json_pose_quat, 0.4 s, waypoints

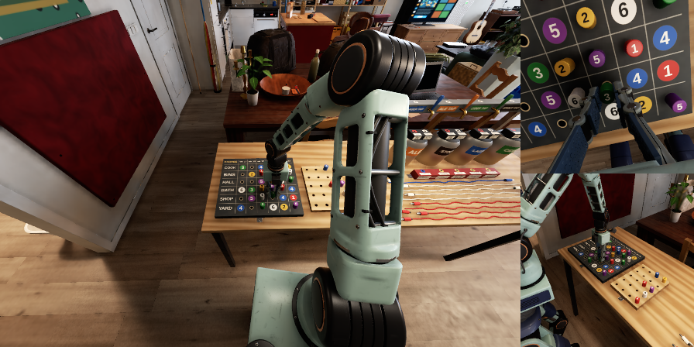R 446 140 866, 0 0 -100, 15 -99 0, 21. Base. Camera -4 144 1535, 64 8 -77, 12 -99 0
{"arm": {"position": [0.446, 0.140, 0.866], "rotation": [0.000, 0.997, 0.075, -0.001], "gripper": 0.021}, "base": [0.000, 0.000, 0.000]}

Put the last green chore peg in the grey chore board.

{"arm": {"position": [0.446, 0.139, 0.850], "rotation": [0.001, 0.997, 0.075, -0.002], "gripper": 0.012}}
